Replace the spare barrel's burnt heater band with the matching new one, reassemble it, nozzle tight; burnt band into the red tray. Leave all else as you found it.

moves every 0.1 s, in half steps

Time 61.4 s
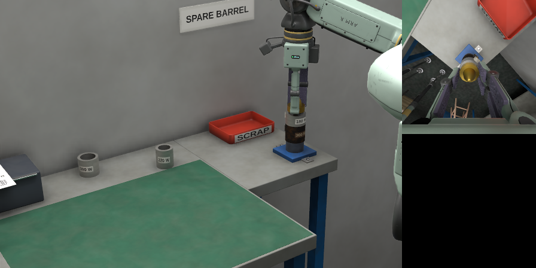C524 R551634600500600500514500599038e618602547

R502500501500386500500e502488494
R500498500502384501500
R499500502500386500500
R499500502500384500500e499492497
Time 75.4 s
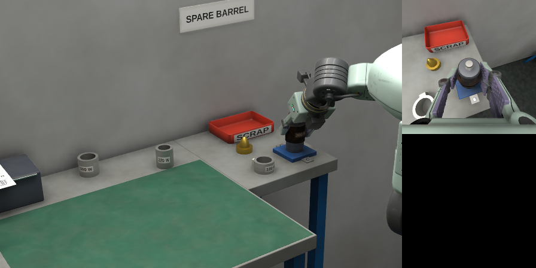C524 R551650600482570569597500525045e648611530

R501484498e500486496
R501464498e498474493
R501438498
R501408498
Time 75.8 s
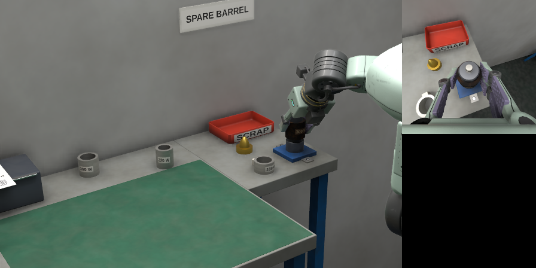C524 R551646600483573566597500525045e648608530

R501396498
R501380492
R496384499507498503500
R488398510507496503500
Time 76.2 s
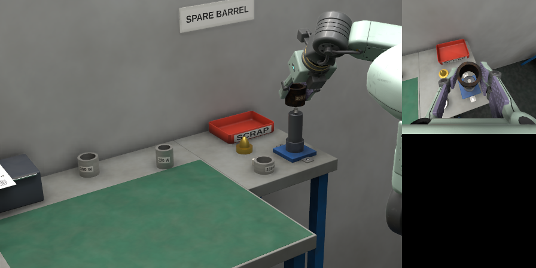C524 R551624601482570569597500526045e646600528

R468454533500488500500
R445516571498480499500
R438526583500478500500
R438514579502478501500
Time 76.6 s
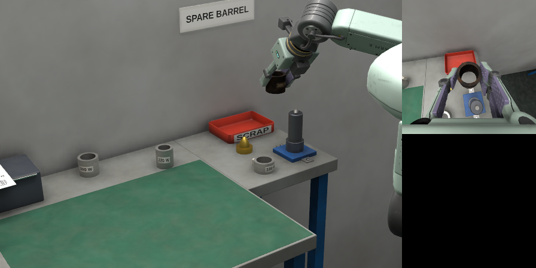C524 R539624615472571565592500539045e637601536

R436506576502476501500
R436514576500476500500
R440528573500476500500
R446546563502478501500
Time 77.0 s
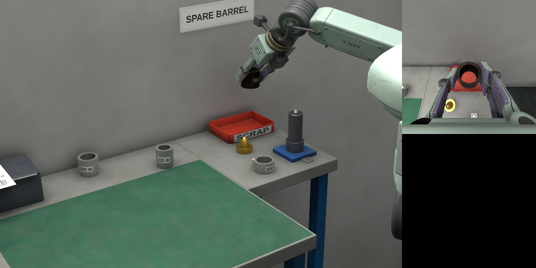C524 R527626630463571560585500553045e623607546

R461572545502486501500
R477594526
R492600510
R497594501
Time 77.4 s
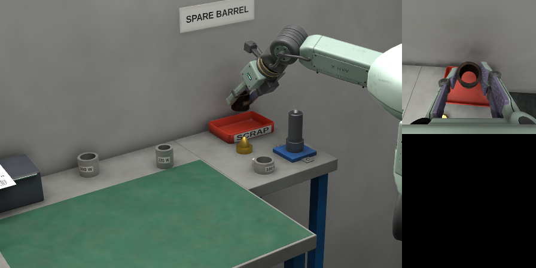C524 R521646637459570558581499558045e619617550

R501570498
R501546498
R501530498
R501524498
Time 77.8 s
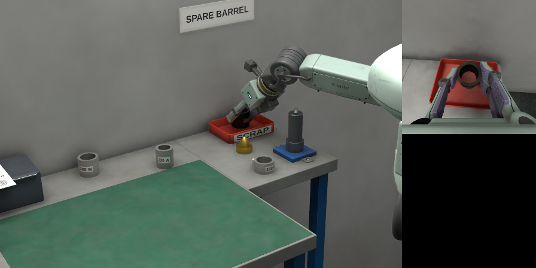C524 R521656637459570558581500558045e621623550

R501518498
R500516500
R500510500
hold
hold
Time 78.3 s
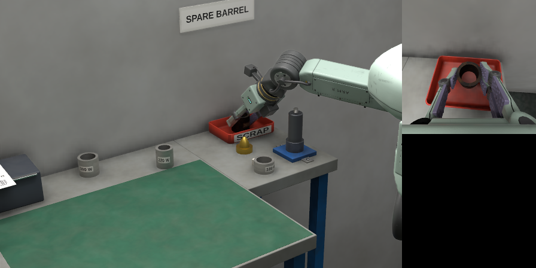C524 R521658636459570558581499558045e621624550

R500504500500500500511
hold
hold
hold
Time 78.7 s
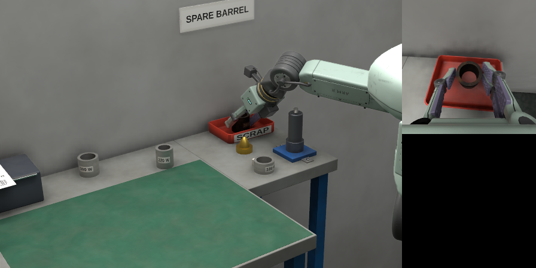C524 R521659636459570558581499558056e621625550

R501490498499500502511
R504472495
R505448491
R505424487
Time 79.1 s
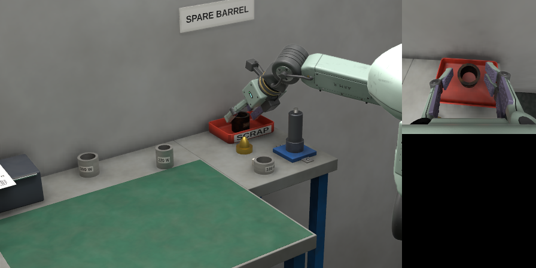C524 R522653635458570558581500558067e622622550

R486424475501502498500
R454448459498506499500
R425472450498508499506
R413490447500508500500
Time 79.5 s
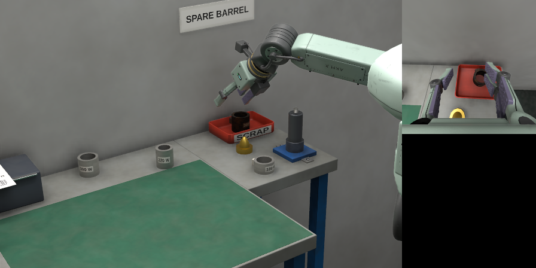C524 R513640627461571559583500555067e617613550

R411502447500508500500
R411504448500510500500
R411504448500510500500
R408502445502508501500
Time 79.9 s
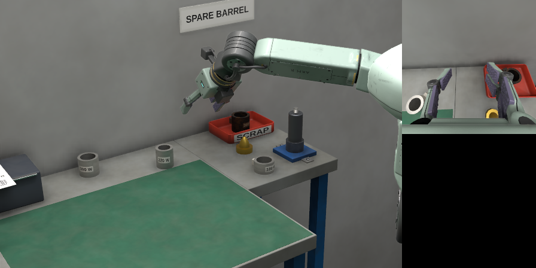C524 R493641615465570562587500549073e601609553

R411504447502510501500
R411504448500510500500
R409502448500510500500
R411504447500510500500
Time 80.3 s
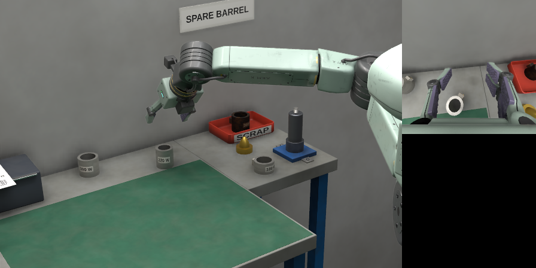C524 R474642604470570565591500542073e582607554

R409506446500510500500
R409506446500508500500
R411506447500508500500
R413508447500508500500
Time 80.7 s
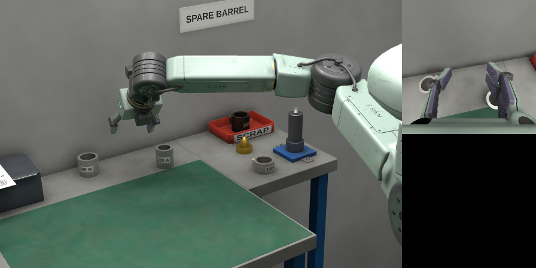C524 R454643592475570566593500536073e560607550

R411510447502508501500
R416512451502508501500
R431510461500506500500
R451506471500504500500
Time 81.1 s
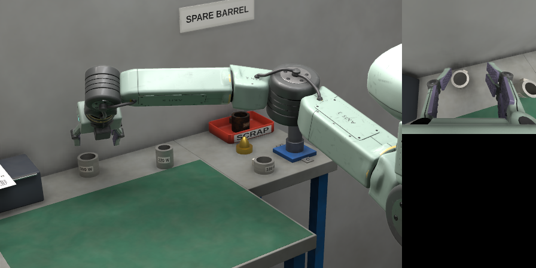C524 R436645581479570568595500530073e539609541

R470504482
R490502494
hold
hold
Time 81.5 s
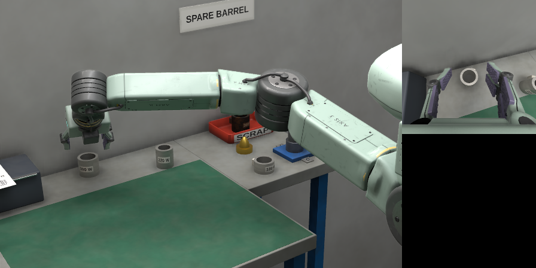C524 R432646579479570568596500529073e535609538

hold
R500516500
R501532503500500500487
R500544506
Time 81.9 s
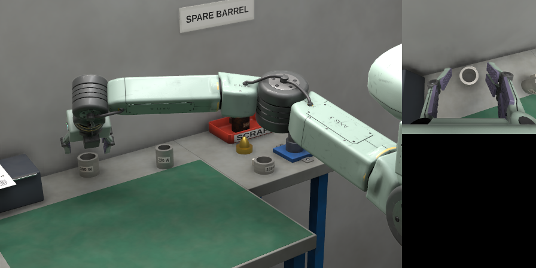C524 R432649579479570568596500529072e535611539

R498550510
R498546510
R498532510
R498518506
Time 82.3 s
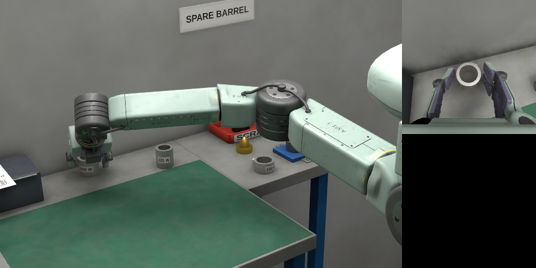C524 R432659581479570568596500529060e535616540

hold
hold
R502500501500500500476
hold
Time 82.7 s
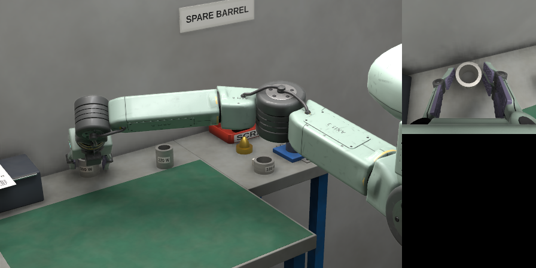C524 R432659582479570568596500529058e535616540

R500500500
hold
hold
hold
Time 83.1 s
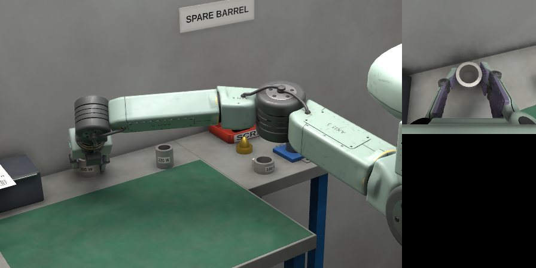C524 R432659581479570568596500529046e535616540

hold
hold
hold
hold
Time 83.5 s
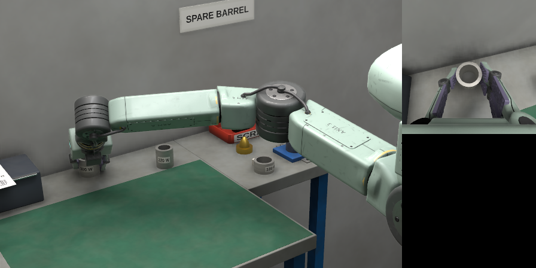C524 R432659581479570568596500529045e535616540

R500482500
R502460501
R508434501
R519422501
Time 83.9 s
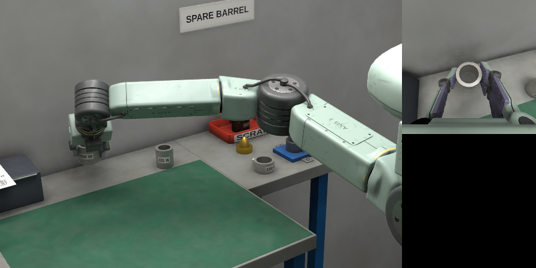C524 R433651582479570568596500529045e536612539

R547428505
R577446512
R596464518500502500500
R599476516
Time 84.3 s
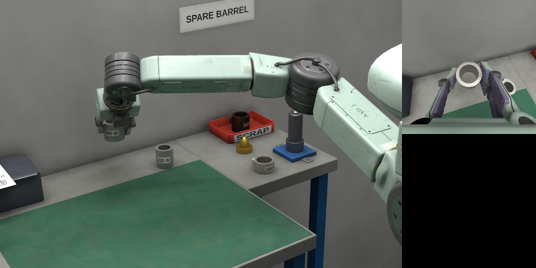C524 R450638584479569569596500529045e551604545

R599482515
R601482515
R599484515498502499500
R599484515
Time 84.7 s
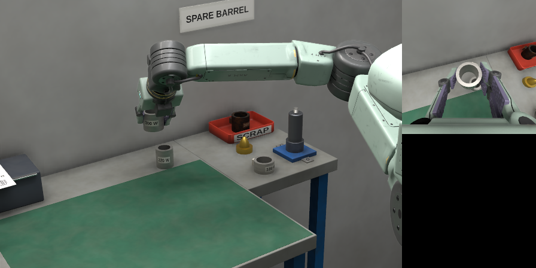C524 R472634588479570569596500529045e572600551

R599482515500502500500
R599482515500502500500
R601482515
R603482516
